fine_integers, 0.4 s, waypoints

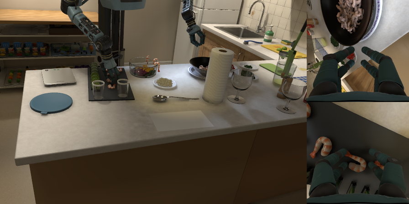R 417 -383 937, 4 25 -97, 99 -16 0, 49, tips 19 -32 131, 19 33 131, -19 34 131, -19 -35 131. L 510 308 1073, 57 12 -81, -80 -13 -58, 15, tips 19 16 131, 19 -15 131, -19 -16 131, -19 15 131. Base. Camera 1549 -1264 1570, -59 65 -47, 71 70 9
41654,-38342,93738,-22526,-19249,-2910,4912,1868,-3223,13130,1857,3309,13108,-1857,3433,13080,-1857,-3451,13067,51029,30815,107265,-19927,16739,-5155,1468,1853,1575,13109,1857,-1514,13125,-1857,-1565,13096,-1857,1530,13076,0,0,0

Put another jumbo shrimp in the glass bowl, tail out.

41586,-38283,93301,-22457,-19196,-2956,2782,1868,-2220,13134,1857,2182,13113,-1857,2576,13145,-1857,-2723,13123,51083,30765,107280,-19921,16740,-5143,1467,1853,1605,13125,1857,-1551,13103,-1857,-1578,13088,-1857,1572,13070,8,6,2
